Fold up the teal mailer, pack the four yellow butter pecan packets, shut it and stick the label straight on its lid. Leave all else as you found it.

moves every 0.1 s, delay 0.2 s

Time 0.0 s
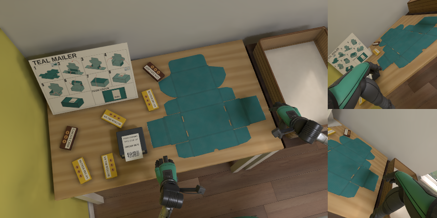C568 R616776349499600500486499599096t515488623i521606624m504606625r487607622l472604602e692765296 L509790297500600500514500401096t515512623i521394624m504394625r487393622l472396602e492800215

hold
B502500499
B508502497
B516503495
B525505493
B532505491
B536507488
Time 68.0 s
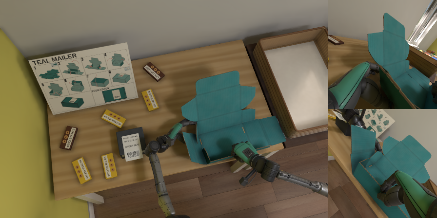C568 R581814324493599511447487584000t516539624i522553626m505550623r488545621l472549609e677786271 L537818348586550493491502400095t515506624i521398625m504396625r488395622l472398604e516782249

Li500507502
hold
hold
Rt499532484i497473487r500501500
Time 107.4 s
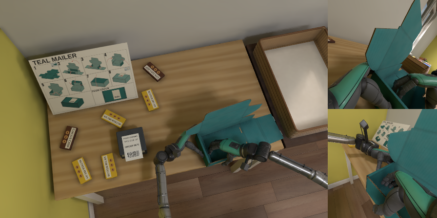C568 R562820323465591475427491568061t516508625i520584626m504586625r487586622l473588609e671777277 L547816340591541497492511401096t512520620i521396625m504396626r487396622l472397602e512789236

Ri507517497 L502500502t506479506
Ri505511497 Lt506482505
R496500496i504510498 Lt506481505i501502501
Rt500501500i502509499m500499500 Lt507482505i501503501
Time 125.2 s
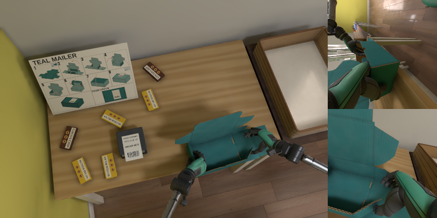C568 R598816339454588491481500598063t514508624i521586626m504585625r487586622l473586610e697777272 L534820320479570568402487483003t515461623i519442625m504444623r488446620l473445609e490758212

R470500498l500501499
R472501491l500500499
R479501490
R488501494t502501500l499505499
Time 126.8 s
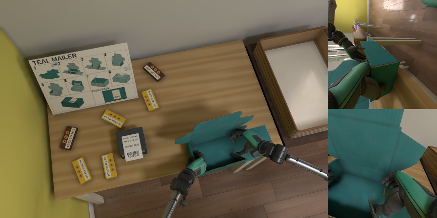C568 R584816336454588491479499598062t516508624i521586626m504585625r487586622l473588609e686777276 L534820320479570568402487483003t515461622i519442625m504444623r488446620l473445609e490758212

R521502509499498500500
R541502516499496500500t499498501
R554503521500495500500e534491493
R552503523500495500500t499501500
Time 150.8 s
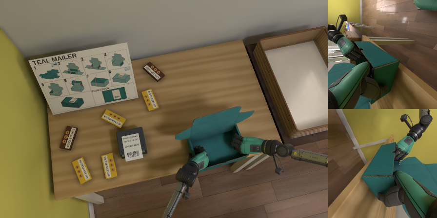C568 R589819342484574565403499477011t516541623i521568625m504566625r488565621l473568609e678734283 L535819325473572563404477486006t516464624i520441626m504443624r488447621l473445609e493766218

hold
Rt499503499 Lt499494498m500499500
Lt499494498
Ri500501500m500501500
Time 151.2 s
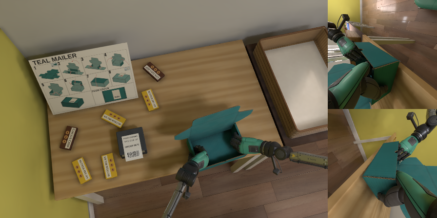C568 R588819343484572567403500477011t516540623i521568625m504565624r488565622l473568609e678733283 L535820325473572564404477485008t516465624i521442626m504442624r487447621l473445609e493766218

R499500499 Lt499494498
Re503503500
hold
R499500500e505505500
Re504508501 Li500503498
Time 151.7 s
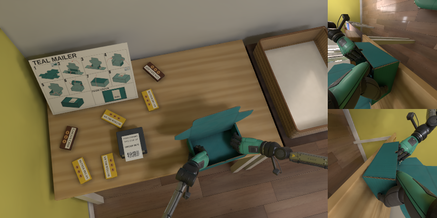C568 R589819342484572567403500478012t516540624i521569625m504566625r488565622l473568609e679734283 L535820325473572564404477486008t516465624i521442626m504442624r487447621l473445609e493766218

hold
Re505506500
hold
Re506508500
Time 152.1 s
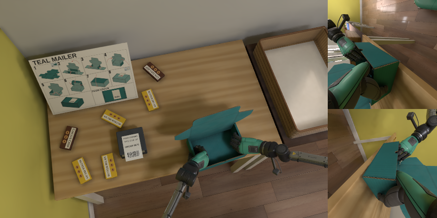C568 R588819343484572568403500477012t516540624i521569625m504566625r488565622l473568609e680736283 L535820325473572563404477486008t516465624i521442625m504442624r487447621l473445609e493766218

Re507510500
Re508513500
Re508514500
Re511519499
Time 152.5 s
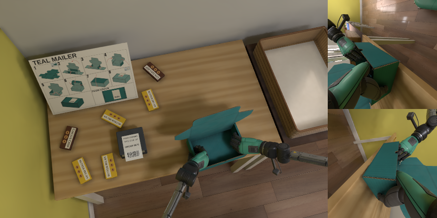C568 R588819343484572568403500477013t516540624i521569625m504566625r488565622l473568609e683740283 L535820325473572563404477486008t516465624i521442625m504442624r487447621l473445609e493766218

R499500499e513526498
Rt500504499e515533496
R499500499e514539494
Re512543492
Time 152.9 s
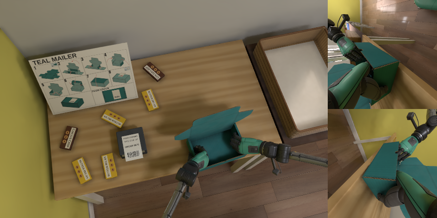C568 R588819342485572568403500477013t516539624i521569625m504566625r488565622l473568609e687749282 L535820325473572563404477486008t516465624i521442625m504442624r487447621l473445609e493766218

Re509540490
hold
hold
hold
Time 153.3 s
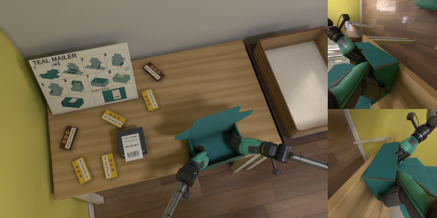C568 R588819342484572567403500477014t516539624i521569625m504566625r488565622l473568609e691763279 L535820325473572563404477486008t516465624i521442625m504442624r487447621l473445609e493766218

hold
hold
Lt501494498i499502500
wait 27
Lt500494498
hold
hold
R495500511t500507498i500499500m500499500r500499500 L496500513501499498500t500490497i500503499m500501500
R491501523t501516494i500494499m500497499r500498499l500499500 L491499527501498496500t501482494i500507498m500503499r501501500
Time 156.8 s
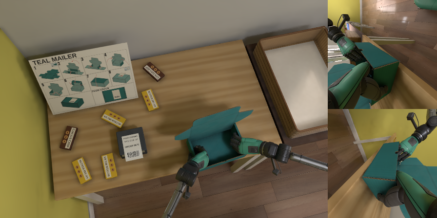C568 R588819342484572568403500477013t516539624i521569625m504566625r488565622l473568609e691763279 L536820325473572563404477486009t516465624i520442626m504442624r487447621l473445609e493766218

R490501524t502524489i500489497m500494498r500497499l500498500 L490500529501498496500t502473489i500512496m500505498r501502499
Rt503525488i500490497r500497499 Lt503472488i500513495m500505498
R496498502t502524488i500493498m500495499l500498500 L500499504i499514495l500501500
hold
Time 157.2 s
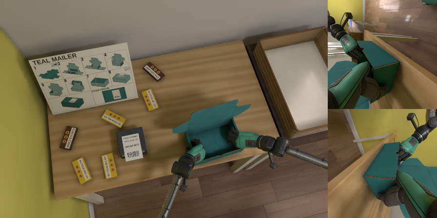C568 R586820350485572568403500478005t516542623i521562623m504563624r488564621l473566609e685762281 L532820334475573563403481483004t516463623i521442626m504445624r488448620l473445609e495771222

Ri499495499l500498500 L502500500
Rl500499500
R500500500500500500500 L500500500t502474488
hold
hold
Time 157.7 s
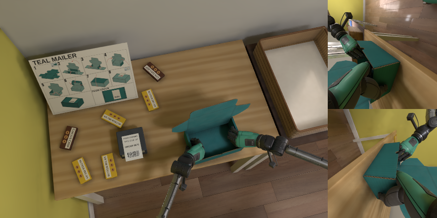C568 R586819350485572568403501478005t516543623i520562623m504563624r488564621l473565609e685762281 L532820333475573564403481483004t516462623i520442626m504445624r488448620l473445609e495771222

Rr500497499
hold
R498499503 L499500504
R494499510500500501500t502523489 L497500514501499499500
R490500518 L494499524502499497500
R488501525 L491499531502498496500
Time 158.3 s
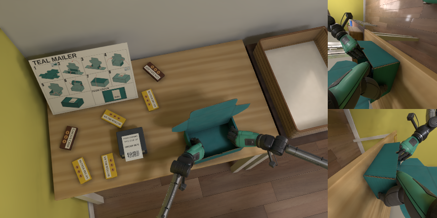C568 R586819352485572568403501478005t516543623i520562624m504563624r488564621l473565609e683763281 L531820335475573564403481483004t516462623i520442626m504445624r488448620l473445609e496772224

R487501528m500496498 L489499534502498496500
R487500529 L489499535503498496500
R487500527l500501500 L489499534503498496500
R488500524 L490499530502498496500
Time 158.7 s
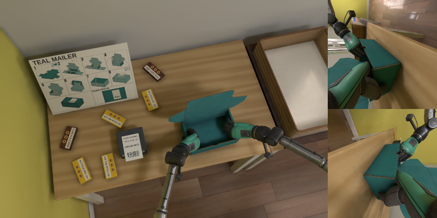C568 R582820363485573567402501478005t516543623i520562624m504563624r488563621l473564609e671766281 L527820348477572565403487480004t515462623i520443626m504444624r488447621l473445609e502777232

R489500522 L491499528502498496500
R491500515l500499500 L493499521
Ri500494498 L497499511
hold
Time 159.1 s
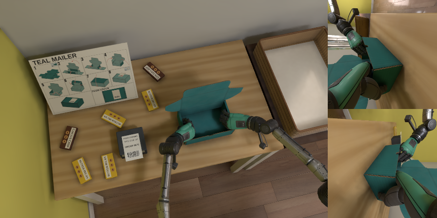C568 R578820372485573567402500478004t516543623i520562624m504563624r488563621l473565609e651766278 L523820358480572566403493478004t514462623i520443626m504444624r488445621l473445609e508779241

hold
Rl500501500
hold
R499499499 L502499500 B501501500
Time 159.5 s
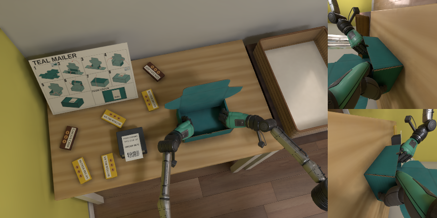C568 R578820372485572567402500478004t516543623i520562624m504563624r488563621l473565609e650766278 L522820359479572566403492478004t514463623i520443625m504444624r488445621l473445609e508779242

R500499498 L503499500 B501502500
R501499498l500499500 L505499500 B501503500
R502500497 L505500499 B501504500
R503499496 L506499498 B502505500
R504500496l499500500 L507500498 B502506500
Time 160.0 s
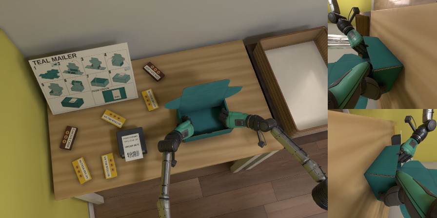C568 R578820372485572567402500478004t516543623i520562624m504563624r488563621l473565609e652766279 L522820359479572566403492478004t514463623i520443625m504444624r488445621l473445609e507779242

R505500496 L508500498 B503506500
R506500496 L509499498 B503507500
R506499495l500501500 L510499497t505473487i500512495r501505498 B503508499
R507500495 L511499497 B503509499
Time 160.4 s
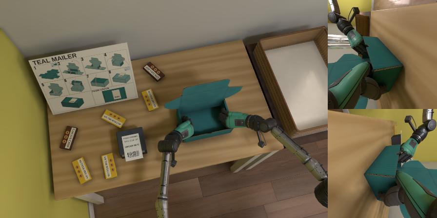C568 R578820372485572568402501478004t516543623i520562624m504563624r488563621l472564609e655768281 L522820359479572566403492478004t514463623i520443625m504444624r488445621l473445609e504780242

R508500494 L511499496 B504509500
R508500494t501522490 L511500496 B505510500
R509500495l500499500 L512500497 B505511500
R510500495e519498502 L513500496 B505512499
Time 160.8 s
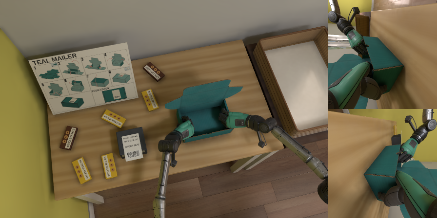C568 R578820372485572568402500478004t516543623i520562624m504563624r488563621l473565609e658768283 L522819359479572566403492478004t514463623i521444625m504444624r488445621l473445609e500780242

R511500494t501522489e520498501 L514499495 B504512500
R512500493 L515499495 B505513500
R512500493l500501500 L515499495 B505513500
R512500493 L516500495 B506514499
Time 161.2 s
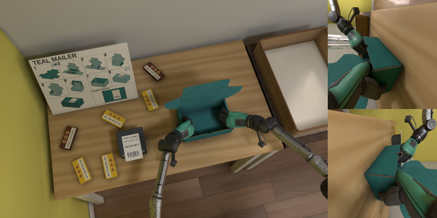C568 R578820372485572568402500478004t516543623i520562624m504563624r488563621l473564609e661768285 L522820359479572566403492478004t514463623i521443625m504444624r488445621l473445609e494780242

R513500493 L516500495500499499500 B506514499
R514500493 L517499494 B506515499
R514500493i500493498l500499500 L517500494e498499499 B506516500
R515500492 L518500494 B506516500
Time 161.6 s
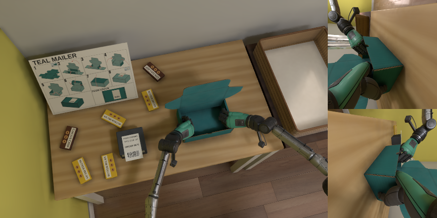C568 R578820372485572568402500478004t516543623i520562624m504563624r488563621l473565609e663768286 L523820359479572566403492478004t514463623i521444625m504444624r488445621l473445609e488781244

R515500492 L518499494 B507516500
R515500493 L518500494 B507516499
R515500492l500501500 L519500494 B507517499
R515500492t500522489e518498495 L519500494t506473487m501504498 B507517499
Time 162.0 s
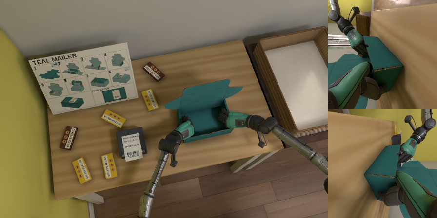C568 R578820372485572568402501478004t516543623i520562624m504563624r488563621l473564609e664768287 L523819359479572566403492478004t514463623i521444625m504444624r488445621l473445609e481781246

R516500492e518498495 L519499493 B507518500
R516500492e518499494 L519499493 B507518500
R516501492500499501500l500499500e518500493 L519500493 B507518500
R516500491m500495498 L519500493 B507517499
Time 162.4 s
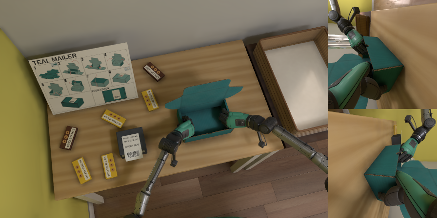C568 R578820372485572568402500479004t516543623i521562624m504563624r488563621l473565609e664767287 L523819359479572566403492478004t515463623i521443625m504444624r488445621l473445609e475782248

R517500492 L520500493 B507517499
R516500492 L520500494 B507517499
R516500492l500501500 L520500494 B507518500
R516500492 L519499494 B507518500
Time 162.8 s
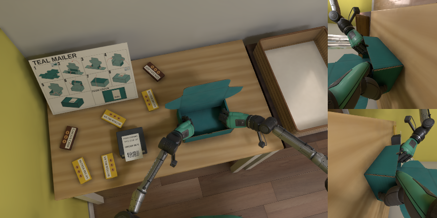C568 R578820372485572568402500478004t516543623i521562624m504563624r488563621l473564609e664767287 L523820359479572566403492478004t515463623i521444625m504444624r488445621l473445609e469783251

R515500492r500499500 L519499493 B507517499
R515500492l500499500 L518500493 B507517499
R516500492 L519500494 B507517499
R516500492r500498500 L519499494 B507517500
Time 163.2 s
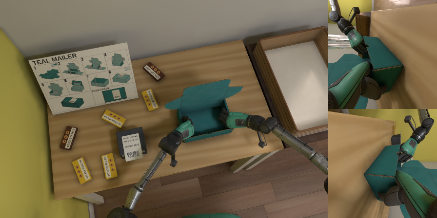C568 R578820372485572568402500479004t516543623i521562624m504563624r488563621l473565609e663767286 L523820359479572566403492478004t515463623i521444625m504444624r488445621l473445609e464785254

R514500492 L518499494 B507516500
R514500493l500501500 L518500494 B506516500
R514500493r500497499 L517500494 B506515499
R514500492t500522490 L517499494 B506515499
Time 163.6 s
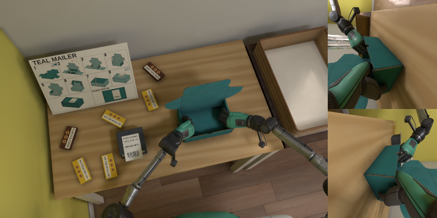C568 R578820372485572568402500479004t516543623i521562624m504563624r487563621l473564609e661767285 L523820360479572566403492478004t515463623i521444625m504444624r488445621l473445609e459787258

R513500492 L516499494 B506514499
R513500494l500499500 L516500495 B506514500
R512500494e509497493 L515499495t506472487m500504499 B506513500
R511500494 L515499495 B505513500
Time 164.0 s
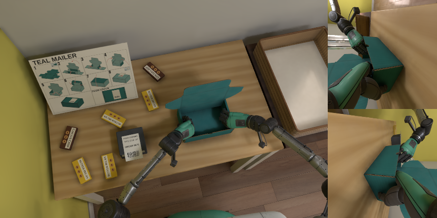C568 R579820372485572568402500479004t516543623i520562624m504563624r487563621l473565609e660767283 L523820360480572566403492478004t515463623i521444625m504444624r488445621l473445609e456789261

R511500494t500522489l499500500 L514499495 B505512499
R510500494 L513500495 B504512500
R510500494 L513499495 B505511500
R509500495500499500500l500501500 L512500496 B504510500
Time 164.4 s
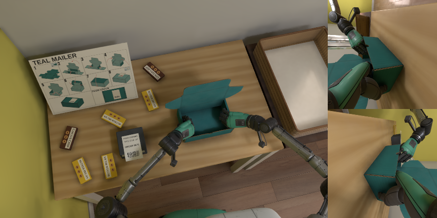C568 R579820372485572568402500479004t515543623i520562624m504563624r487563621l473564609e658766282 L523819360480572566403492478004t515463623i521443625m504444625r488445621l473445609e453791263

R508500495 L511499496 B504509499
R507500495 L511500497 B503509500
R506500495 L510499497 B503508500
R505500495l500499500 L508499497 B503507500
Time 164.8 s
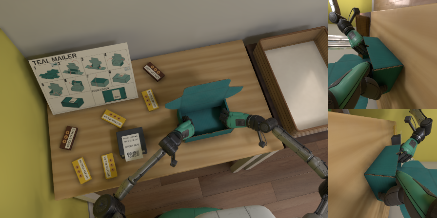C568 R579820373485572568402500478004t515543623i520562624m504563624r487563621l473565609e657766281 L523820360480572566403492479004t515463623i521444625m504444625r488445621l473445609e451792265

R504500496 L507499498 B503506499
R504500496 L507499498 B502506500
R503500497 L507499499 B502505500
R502500497l500501500 L506499498 B501504500
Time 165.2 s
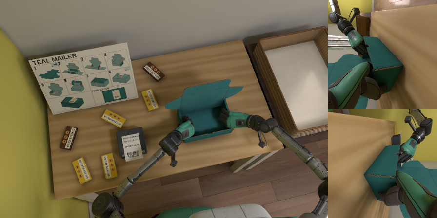C568 R579820372485572568402501478004t515543623i520562624m504563624r487563621l473564609e656766281 L523820360480572566403492479004t515463623i521444625m504444625r488445621l473445609e450793267

R501500497 B501503500
R501500498 L504500499
B501501500
Rl500499500
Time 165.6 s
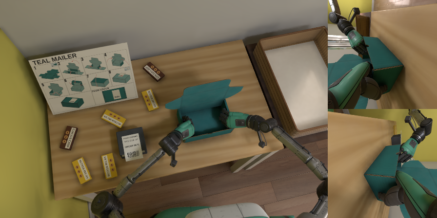C568 R578820372485572568402501478004t515543623i520562624m504563624r487563621l473565609e655766280 L523820360480572566403492479004t515463623i521444625m504444625r488445621l473445609e449793267

Ri500493497
hold
Rm501496499
Ri500493498l500501500
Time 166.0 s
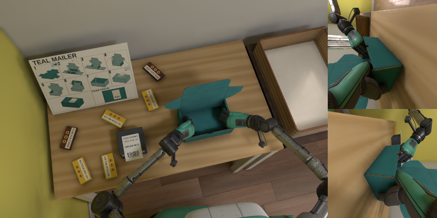C568 R579820372485572568402501478004t515543623i521562623m504563624r487563621l473564609e655766280 L523820360480572566403492479004t515463623i521444625m504444625r488445621l473445609e449793268

hold
Rm500496498
hold
Rl500499500
hold
Lt506477490i499510496m500503498
Lt502491497i499504499m500501500r500502499
Rl500501500 Lt500501500i500499500m500499500r500499500
Lt500501500l500498500
Rt500521490 Lt500501500i501498500m500498500r500497500l500497500
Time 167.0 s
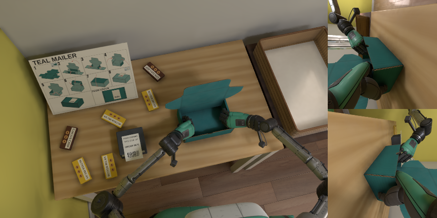C568 R579820372485572568402500478004t515543623i521562624m504563624r487563621l473564609e655766280 L523820360480572566403492479006t515464624i520443625m504444625r488445621l473445609e449793268

Rl500499500 Lt500500499i500497500m500497500r500497500l500496500
Lt501503499i500494500m500494500r500493500l500494500
Lt501507500i500491500m500492501r500490500l500489500
Rr501497499 Lt501507500m500493501l500490500
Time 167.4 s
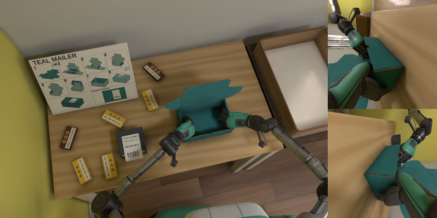C568 R578820372485572568402500478004t515543623i521562624m504563624r487563621l473565609e655766280 L524820360480572566403493478012t515468624i521441625m504441624r488442621l473442609e449793268

Rt500522490i500491497m500494498l500499500 Lt500505501l500492500
L499497500t500501501m500498500r499497501
R500502499501500499500 L498477494500499499500t500505501i500494500m500493500r499493501l499493500
R499504499501500497500 L495455489499498498500t500510500i500489500m500488500r499488500l499488500
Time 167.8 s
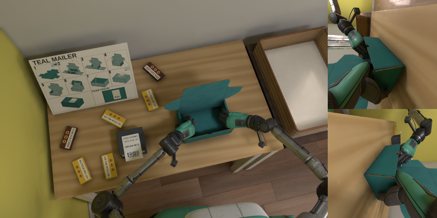C568 R578820372485572568402500478004t515543623i521562624m504563624r488563621l473564609e655766280 L524820360480572566403493478027t515475624i521433625m504433625r488433621l473431610e449793268

R498505498501500496500 L492451488495495494500t500515500i500484500m500484500r500487500l500486500
R497506498501500495500 L488464492490490490500t500518500i500483500m500483500r500485500l500485499
R498506499 L485479497486486486500i500487500m500488500r500487500l500489499
R498506499 L484487500484484483500i500493500m500493500
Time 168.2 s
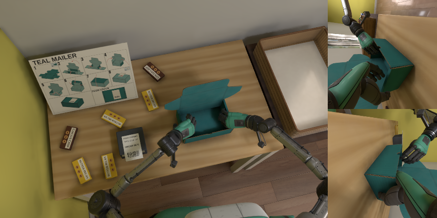C568 R578821372488572568402504478004t515544623i521563624m504563624r488563621l473563609e654765281 L521805356481576563403497474052t515487625i521419626m504419625r487420622l472417610e446789269

L483491501483483482500l500498499
L482492501482482481500
L481492501482482481500
L481493501483482482500
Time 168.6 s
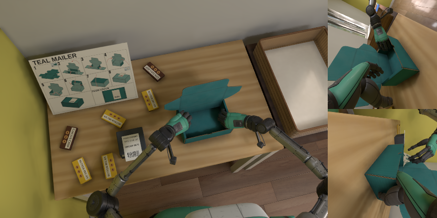C568 R578821372490572569403506479004t515543623i521562624m504562624r488562621l473563609e654765281 L515800354489591541413511453072t515497625i521410626m504410625r487409622l473410609e445789268

L481492501483483482500
L482493501483483482500
L481493500482483481500
L481494500483482482500
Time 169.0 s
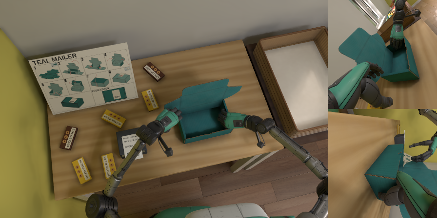C568 R578821372489572569403506479004t515543623i521562624m504562624r488562621l473563609e654765281 L509797353508598518431518430072t515497625i521410626m504410625r487409622l473411609e444790267

L480494500483482482500
L481494500483483482500
L481494501483483482500
L483495503484482483500
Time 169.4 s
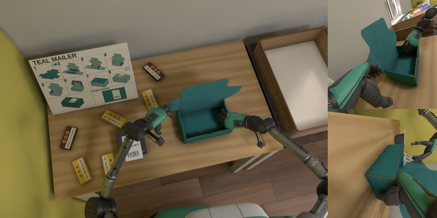C568 R578821372489572569403506479004t515543623i521562624m504562624r488562621l473563609e654765281 L502794352531595499455514412072t515497625i521410626m504410625r487409622l473411609e443791264

L486496510487479485500
L490497517491477489500
L494498527495474494500
L500498533498472497500
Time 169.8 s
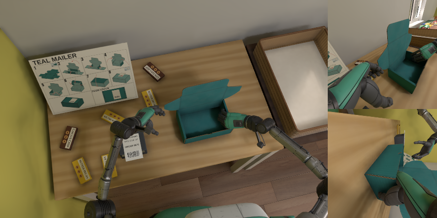C568 R578821372489572569403506479004t515543623i521562624m504562624r488562621l473563609e654765281 L496792355555583494487502401072t515497625i521410626m504410625r487409622l473411609e444792263

Rt502522489r500498500 L514498531500475499500
L529499521501482500500
L535500503501490501500
L531501486
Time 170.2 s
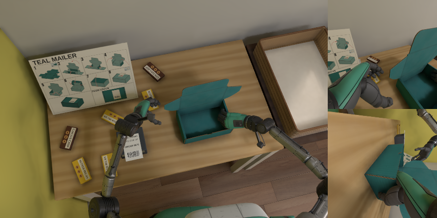C568 R577821372490572569403506479004t515543623i521562624m504562624r488562621l473563609e654765281 L499791366557581509517499401072t515497625i521410626m504410625r487409622l473411609e450793268

L522502475
L516503470
L516505470
L520506473
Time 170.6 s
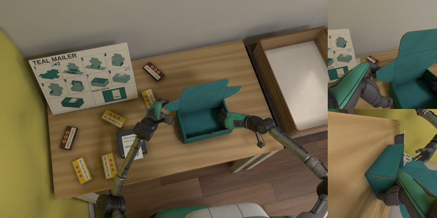C568 R577821372489572569403506478004t515543623i521562624m504562624r488562621l473563609e654765282 L510792361556582513523500403073t515497625i521409625m504410625r487409622l473411609e451797265

L525507479i500502500
L528506486i500503500
L531504493
L530501499i501505501
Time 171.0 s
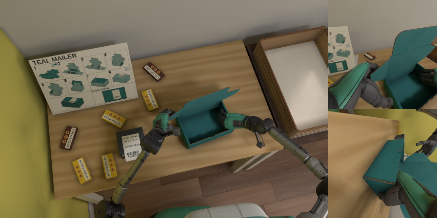C568 R577821372489571569403506478004t514543623i521561623m504563624r488564622l473563609e654765281 L517794351555582514524501403074t515497625i521407625m504409625r487409622l473411609e453800262

R501505500500501499500 L522500501i501506501
L512501501m501504500
Rt504523490i499493498r500495498l499499500 L504502500i500504500
Li500504500m500505500
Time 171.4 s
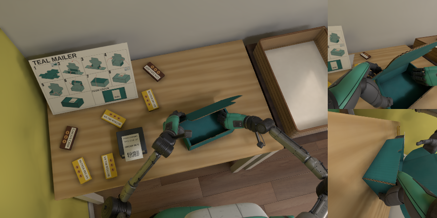C568 R577821372488571569403506476004t514543623i521561623m504563624r488564622l473564609e654765281 L527794350555582514524501403074t515497625i521409626m504407625r487408621l473411609e458801265

Lr501502500
R501506501t506532482i500487495m501491497 Lm500505500
R501509501t507535479i500486494m501490496r501494498
R501511500i500485495 L497500498m501505500
Rt507535479 L488498496i500502500r500502500
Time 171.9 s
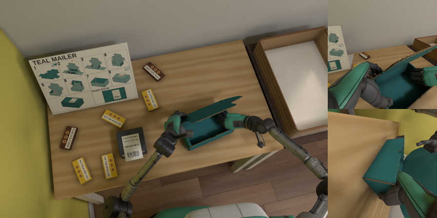C568 R577821372488571569403506476004t514543623i520561623m504563624r487564621l472564610e654765281 L527794350555582514524501403073t515497625i521411625m504408625r488408621l473411609e458801265

L480496495
Rt507536477i500486495m500490497r500495499 L475496494m500505500r500501500
L475497492r500499500
L478498489i500501500m499503500
